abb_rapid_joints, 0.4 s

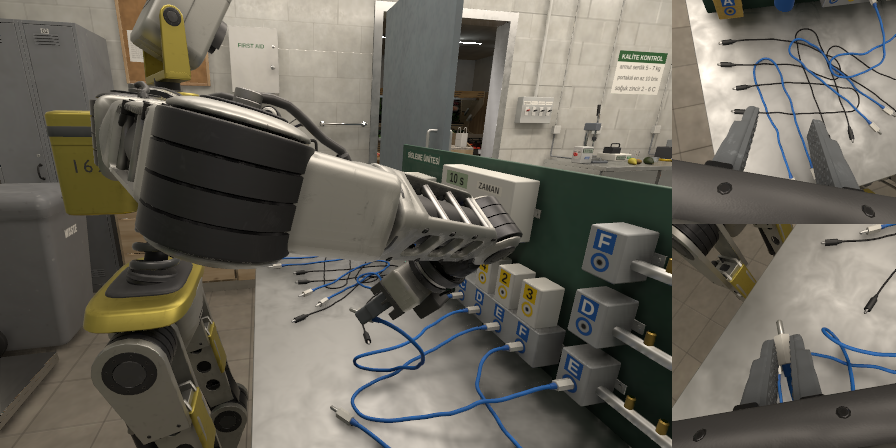R joints 85 68 -101 96 -52 86 -109, 339 -269 178, -44 51 -74, 75 66 0, 12. L joints 99 115 -89 128 -80 64 -12, 337 406 286, 53 -24 -81, -41 -91 0, 46. Torso joints 473. Base. Camera 198 -696 445, 20 94 -29, 98 -20 1
T_ROB_R: MoveAbsJ [84.6,68.1,-100.8,96.1,-52.3,86.5,-109.5], vmax, fine, tool0;
T_ROB_R: g_MoveTo 12.5;
T_ROB_L: MoveAbsJ [98.6,114.7,-89.4,127.6,-80.2,63.8,-12.5], vmax, fine, tool0;
T_ROB_L: g_MoveTo 46.4;
Set_torso [472.9];
Set_base [0.0,0.0,0.0];

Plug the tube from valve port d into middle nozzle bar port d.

T_ROB_R: MoveAbsJ [85.8,73.3,-102.4,94.6,-47.9,72.3,-95.6], vmax, fine, tool0;
T_ROB_R: g_MoveTo 0.3;
T_ROB_L: MoveAbsJ [98.6,114.7,-89.4,127.6,-80.2,63.9,-12.5], vmax, fine, tool0;
Set_base [-0.1,0.0,0.0];
